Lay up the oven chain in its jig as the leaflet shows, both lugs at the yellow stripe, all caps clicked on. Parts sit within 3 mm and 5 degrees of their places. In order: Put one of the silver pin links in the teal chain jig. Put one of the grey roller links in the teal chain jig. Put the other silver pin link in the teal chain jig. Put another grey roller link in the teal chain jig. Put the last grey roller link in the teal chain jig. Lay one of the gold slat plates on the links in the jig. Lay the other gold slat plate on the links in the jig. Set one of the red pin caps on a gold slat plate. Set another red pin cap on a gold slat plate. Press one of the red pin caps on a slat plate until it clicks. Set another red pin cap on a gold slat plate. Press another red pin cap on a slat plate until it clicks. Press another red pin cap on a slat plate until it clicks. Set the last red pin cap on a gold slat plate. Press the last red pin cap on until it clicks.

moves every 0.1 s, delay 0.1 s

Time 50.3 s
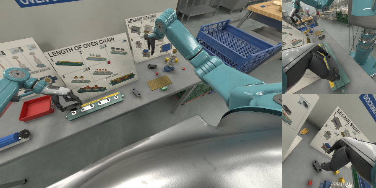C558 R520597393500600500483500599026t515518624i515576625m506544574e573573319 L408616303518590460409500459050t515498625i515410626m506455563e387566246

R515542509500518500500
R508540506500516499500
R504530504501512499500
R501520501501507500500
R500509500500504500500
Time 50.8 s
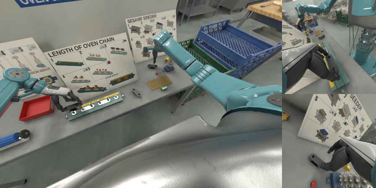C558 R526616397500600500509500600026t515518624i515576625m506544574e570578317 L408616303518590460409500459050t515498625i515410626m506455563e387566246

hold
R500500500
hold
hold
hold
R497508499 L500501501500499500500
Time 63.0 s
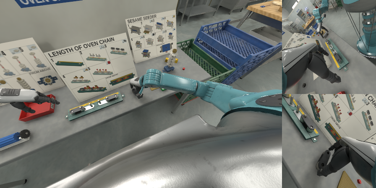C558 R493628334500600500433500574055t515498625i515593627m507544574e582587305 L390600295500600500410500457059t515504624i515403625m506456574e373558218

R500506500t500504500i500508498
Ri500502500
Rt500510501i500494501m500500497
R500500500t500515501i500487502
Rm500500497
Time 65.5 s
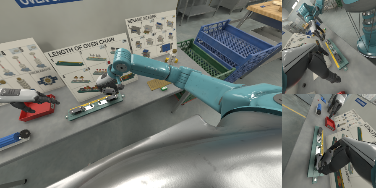C558 R455608321501600500400501506050t516504625i515594627m507545563e550578318 L390600295500600500410500457059t515504624i515403625m506456574e373558218

R466502488500482500500
R466504488500482500500
R467506488500482501500
R470509489500483501500
R478512492500486500500
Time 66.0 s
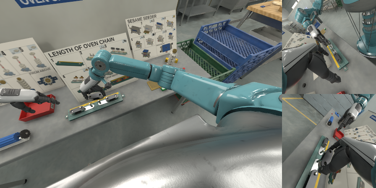C558 R436611314500600499404500470050t516504625i515594627m507545563e528574315 L390600295500600500410500457059t515504624i515403625m506456574e373558218

R485512495500489500500
R492509497500493501500
R497506499500496501500
R500503500t500514499i501487501
R500501500
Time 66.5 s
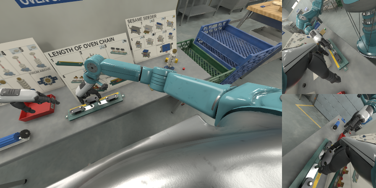C558 R432616313500600499409500459050t516504625i515594627m507545563e522573312 L390600295500600500410500457059t515504624i515403625m506456574e373558218

hold
hold
hold
R501500500
R502502500
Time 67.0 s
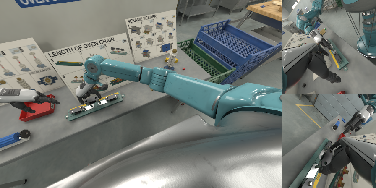C558 R432616313500600499409500459050t515505624i516593627m507545563e522574312 L390600295500600500410500457059t515504624i515403625m506456574e373558218

R502504500
R501506500500499500500
R500508500
R500509499
R500511500
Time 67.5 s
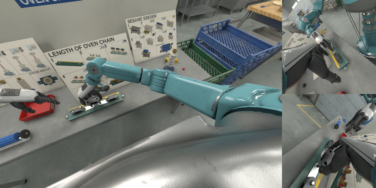C558 R432620313500600499409500458050t515505624i516594627m507545563e523575311 L390600295500600500410500457059t515504624i515403625m506456574e373558218

R500513500
R500512499e500501499
R500510499e500499501
R500507500e500498502
R500506500e500498502
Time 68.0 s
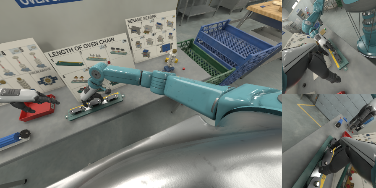C558 R432626312500600499409500458050t515505624i516593627m507545563e522576311 L390600295500600500410500457059t515504624i515403625m506456574e373558218

hold
hold
hold
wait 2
Rt501507500i500494501
R500499500t499500500i500499500
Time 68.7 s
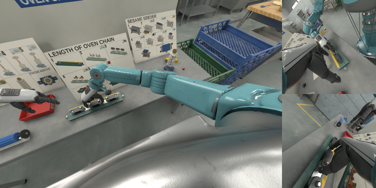C558 R432627312500600499409500458050t515505624i516593627m507545563e523575311 L390600295500600500410500457059t515504624i515403625m506456574e373558218

Rt500499500i500501500
Rt500499500i500501500
Rt500498500i500502500
R500498500
R500491500
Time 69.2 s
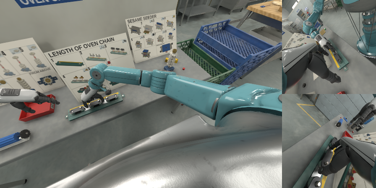C558 R432626312500600499409499458054t515502624i516597627m507545563e522575311 L390600295500600500410500457059t515504624i515403625m506456574e373558218

R500482501t500498500m500500502
R501477501t500495500i499501500m500499506
R503477501500502500500m500498507
R511481503500505500500i499500499m500499507
R522483506500508500500i500500499m500500506
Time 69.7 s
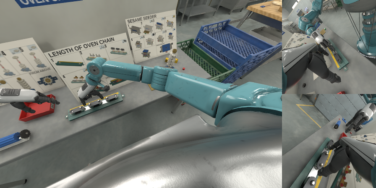C558 R433618313500600499409499459058t515497624i515597626m507544568e524573314 L390600295500600500410500457059t515504624i515403625m506456574e373558218

R535484510500511500500i500501499
R544484513500514499500i500504498
R550486515500515499500i500505498e553499514
R552488515499515500500i500505498
R554491515499515500500i500505498
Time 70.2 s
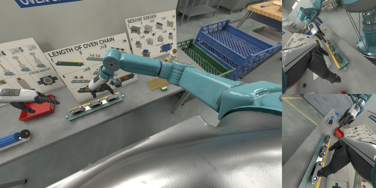C558 R454608319500600500402500482057t515496624i515593627m507544574e551573322 L390600295500600500410500457059t515504624i515403625m506456574e373558218

R554494515500515499500 L500499500
R554498516500515499500
R554500516499516499500
R555502515499516499500
R554504515500515500500
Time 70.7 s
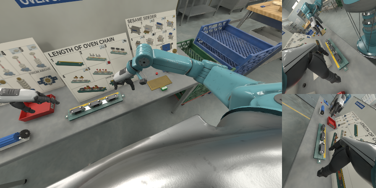C558 R480606326500600500400500508057t515496624i515594627m507544574e574572320 L390600295500600500410500457059t515504624i515403625m506456574e373557218

R554506515500515500500
R554507515500515499500
R554507515500515499500
R553507515500514499500
R551506514500513500500
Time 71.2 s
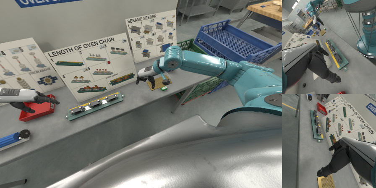C558 R512609335500600500407500538057t515496624i515594627m507544574e606562306 L390600295500600500410500457059t515504624i515403625m506456574e373557218

R547504513500512500500
R537503510500510500500
R526502507500507499500
R513502504500504499500
R504501502
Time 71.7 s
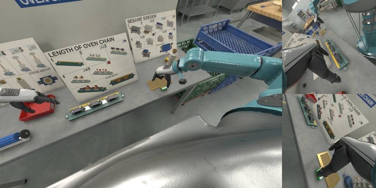C558 R531611340500600500415500553057t515496624i515594627m507544574e617551298 L390600295500600500410500457059t515504624i515403625m506456574e373557218

hold
R500500500
Ri500507498
Rt500499500i501508498m499500505
Rt500496500i504508498m498505523
Rt500494499i506509498m498528544
Rt501493499i504508498m501552544
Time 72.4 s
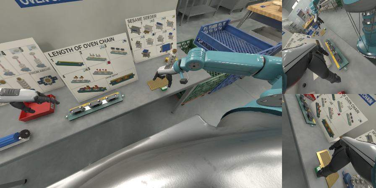C558 R532611340500600500416500554061t515495624i516598626m505543581e617551298 L390600295500600500410500457059t515504624i515403625m506456574e373557218

Ri502507498m503552527
Ri503503499m501532508
Rt500499500i503501500m500519501
Rm499510500
hold
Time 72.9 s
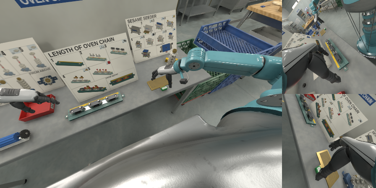C558 R531611340500600500416500554096t515488623i523606624m507603626e617551298 L390600295500600500410500457059t515504624i515403625m506456574e373557218

R500499500
R500495500e500495499 L500495500e502500501
R500488500e500490498 L500488500e505497501
R500480500e500486496 L500480500e507492502
R500475499e500484496 L500475499e507488502
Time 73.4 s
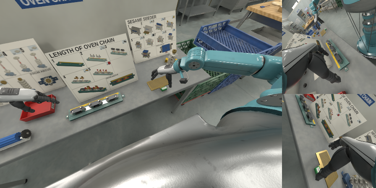C558 R531611341500600500416500554096t515488623i524606624m506606625e617551298 L390599295500600500410500457059t515504624i515403625m506456574e374559219

R500472500e500482496 L500472500e506486503
R500476500e500484496 L500476500e506485503
R500477500e500484496 L500477500e506484502
R500478500e499483497 L500479500e506484502
R500479500e499483497 L500479500e506484502
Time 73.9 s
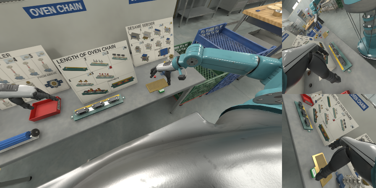C558 R530609344500600500416500554096t515488623i524606624m506606625e615554300 L388598299500600500410500457059t515504624i515403625m506456574e376564224

R500480500e499484497 L500480501e506484503
R500483501e499486497 L500483500e506486503
R500490500e498491497 L500490500e506492503
R500497500e499498498 Le505498502
hold
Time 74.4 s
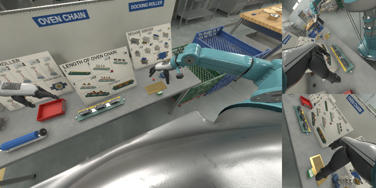C558 R529611347500600500416500554096t515488623i524606624m506606625e613558301 L387599301500600500410500457059t515504624i515403625m506456574e378567228

hold
hold
L500499500
B500500501
B500498506
B500496513
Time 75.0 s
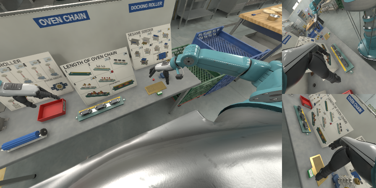C558 R529612347500600500416500554096t515488623i524606624m506606625e613558301 L387600302500600500410500457059t515504624i515403625m506456574e379568228

B499493521
B499490528
B499488534
B499486541
B499483548
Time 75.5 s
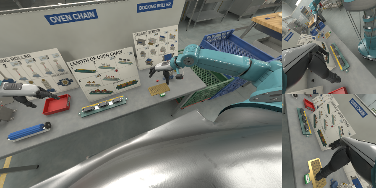C558 R529612347501600500416500554096t515488623i524606624m506606625e612558303 L387600302500600500410500457059t515504624i515403625m506456574e379568226

B499481554
B499480558
B499478563
B499476568
B499475573
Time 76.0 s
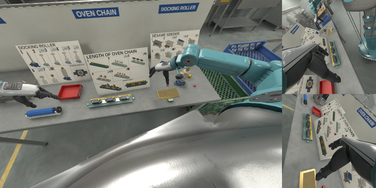C558 R529612347501600500416500554096t515488623i524606624m506606625e613558301 L387600302500600500410500457059t515504624i515403625m506456574e378568228

B499474576
B499473579
B499472581
B499471582
B499471583
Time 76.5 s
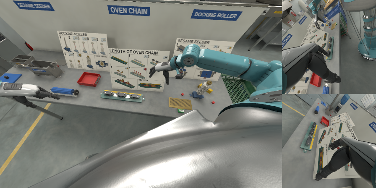C558 R529612347501600500416501554096t515488623i524606624m506606625e613558301 L387600302500600500410500457059t515504624i515403625m506456574e378568228

B499471583
B500471583
B500472582
B499473581
B499473578
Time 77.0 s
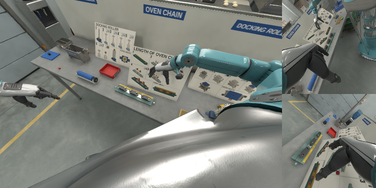C558 R529612347501600500416501554096t515488623i524606624m506606625e612558304 L387600302500600500410500457059t515504624i515403625m506456574e380568224

B499474575
B499475571
B499477568
B499478563
B499480558
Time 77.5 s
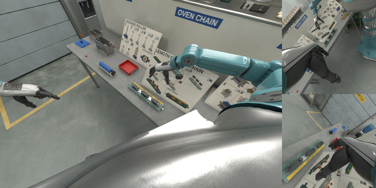C558 R529612347501600500416500554096t515488623i524606624m506606625e613558301 L387600302500600500410500457059t515504624i515403625m506456574e378568228

B499482552
B499484546
B499486540
B499489533
B499491526
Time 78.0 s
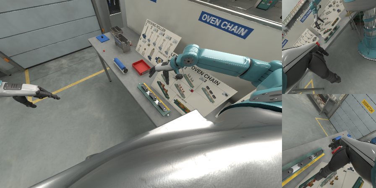C558 R529612347501600500416500554096t515488623i524606624m506606625e613558301 L387600302500600500410500457059t515504624i515403625m506456574e378568228

B499493519
B500496512
hold
hold
hold
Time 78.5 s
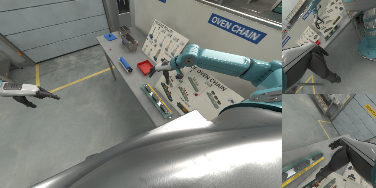C558 R529612347500600500416500554096t515488623i524606624m506606625e613558301 L387600302500600500410500457059t515504624i515403625m506456574e378568228

hold
hold
hold
hold
R504508493
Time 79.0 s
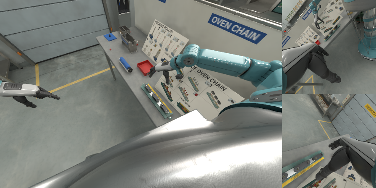C558 R529612347500600500416500554096t515488623i524606624m506606625e613558301 L387600302500600500410500457059t515504624i515403625m506456574e378568228

R509516486500501500500
R514523479500502500500
R518527475500502500500
R525529470500503500500
R532528468500503500500
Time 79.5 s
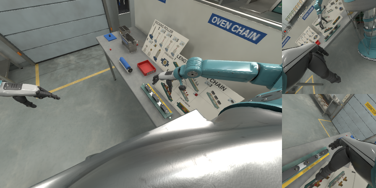C558 R535622337501600500417500556096t515488623i524605624m506606625e617554296 L387600302500600500410500457059t515504624i515403625m506456574e378568228

R538521469500503500500
R542512472500503500500
R545497477500504500500
R546483484499504500500
R544470494499505500500
